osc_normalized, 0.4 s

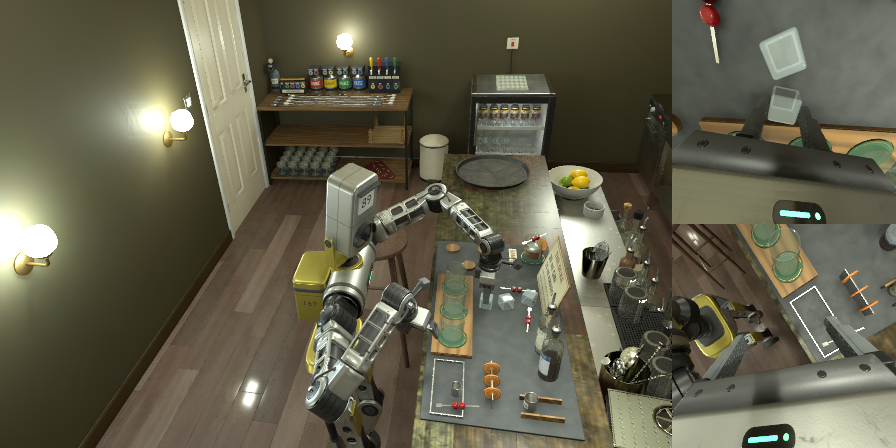R 276 -232 222, 18 46 -87, 93 -36 0, 110. L 484 123 52, 0 0 -100, -16 -99 0, 43. Base. Camera 361 -1300 1249, -22 82 -54, 98 20 -8

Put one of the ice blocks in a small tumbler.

[0.000, 0.000, 0.000, 0.000, 0.000, 0.000, -1.00, 0.000, 0.000, 0.000, 0.000, 0.000, 0.000, 0.35, 0.000, 0.000, 0.000]
